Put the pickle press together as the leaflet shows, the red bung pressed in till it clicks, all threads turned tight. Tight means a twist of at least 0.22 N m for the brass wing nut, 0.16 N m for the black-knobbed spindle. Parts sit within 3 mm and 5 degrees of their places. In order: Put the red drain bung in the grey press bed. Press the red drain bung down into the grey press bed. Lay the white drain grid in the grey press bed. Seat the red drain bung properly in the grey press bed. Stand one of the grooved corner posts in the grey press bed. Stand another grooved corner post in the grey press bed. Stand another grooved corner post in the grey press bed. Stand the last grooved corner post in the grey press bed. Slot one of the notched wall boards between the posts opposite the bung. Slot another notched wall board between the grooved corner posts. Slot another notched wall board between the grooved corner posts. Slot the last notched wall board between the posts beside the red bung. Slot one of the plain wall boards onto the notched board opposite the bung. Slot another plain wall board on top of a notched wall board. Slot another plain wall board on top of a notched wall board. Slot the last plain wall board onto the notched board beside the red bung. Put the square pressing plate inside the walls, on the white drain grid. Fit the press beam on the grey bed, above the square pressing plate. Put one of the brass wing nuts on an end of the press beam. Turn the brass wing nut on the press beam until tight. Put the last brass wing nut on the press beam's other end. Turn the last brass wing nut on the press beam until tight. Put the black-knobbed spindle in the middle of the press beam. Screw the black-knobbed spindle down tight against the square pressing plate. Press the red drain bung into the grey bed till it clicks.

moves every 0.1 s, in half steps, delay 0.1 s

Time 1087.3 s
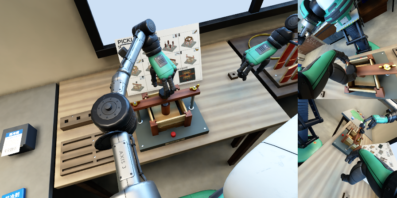C554 R598648383500600500404500473044t515518624i523576625m506577626r490540566l479539560e655605319 L505636364500600500441500580051t525483624i524419626m506416625r490458557l478459552e474594307

L368518457499450498500m501502500r500501506l501502505e375516422
L367522455499448498500t497502500r500501505l501501504e389516416
L368522457500446500500m500501500r500501503e406514412
L369522456498446501500r500500502e422512412
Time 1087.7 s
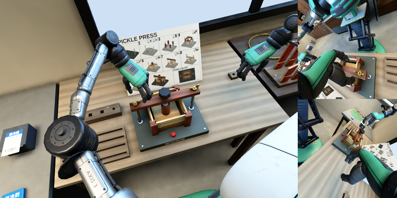C554 R597648382501600500404500473044t515518624i523576625m506577626r490540566l479539560e655605319 L480638357501600500417501556058t516489624i524417626m507416625r490459564l478461558e449596292

L368520457500446500500t499500500l500500501e435512413
L368522457500448500500r500500501e447508418
L368520457500448500500e457506423
L373520458498450501500e468502433
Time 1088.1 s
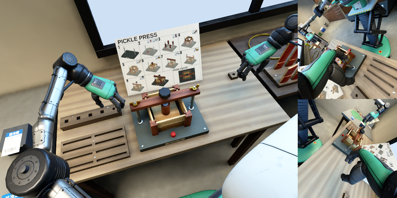C554 R597648382500600500404500473044t515518624i523576625m506577626r490540566l479539560e655605319 L453642348501600500402501521058t515490624i524417626m506416625r490460566l478461559e435598274

L386518464498456501500
L407516471500462500500
L433510478501472502500
L456506485501482502500
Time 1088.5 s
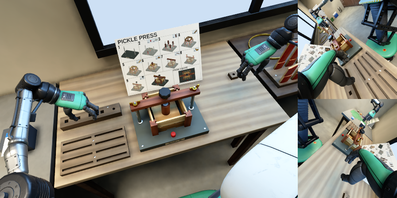C554 R597648382501600500404501473044t515518624i523576625m506577626r490540566l479539560e655605319 L429646340501600499401501488058t515490624i524417626m506416625r490460566l478461559e430599263

L480502494
hold
L500500500
hold
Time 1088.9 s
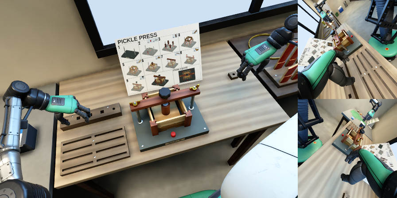C554 R597648382501600500404501473044t515518624i523576625m506577626r490540566l479539560e655605319 L423647339501600500402501480058t515490624i524417626m506416625r490460566l478461559e429600261

R498500497t500503500i500497500m500496499
R491502485500496500500t500505500i500495500m500494499
R478508469500494500500i500495500m500495500
R460512447503490501500t500503500i500499500m500499500r500500499
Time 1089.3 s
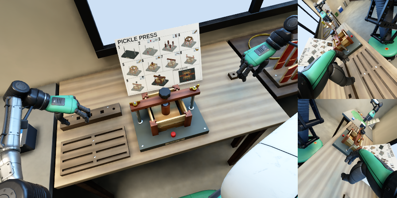C554 R596649380501600500404501471036t515521624i523573625m506572625r490540566l479539560e656605319 L423647339501600500402501480058t515490624i524417626m506416625r490460566l478461559e429600261

R445518426503486501500t500501500i500499500m500499500r500500499
R428522410504482502500t500503500i500498500m500498500e516502483
R416526406504480502500t500499500i501500500m500500501r500500501e504502495
R404526409504476502500t500499500i501500500m500501500
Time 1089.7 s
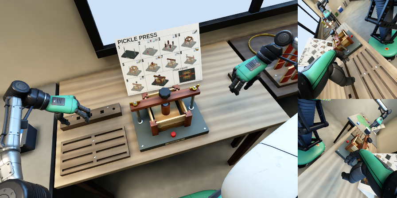C554 R583653365500600503408501461031t515524624i523570625m506570625r490540566l479539560e659606315 L423647339501600500402501480058t515490624i524417626m506416625r490460566l478461559e429600261

R396528416502474503500t500499500m500501500 L500500500
R389528427502476503500
R386528437502476503500i499500500
R381528444504474502500e421526551
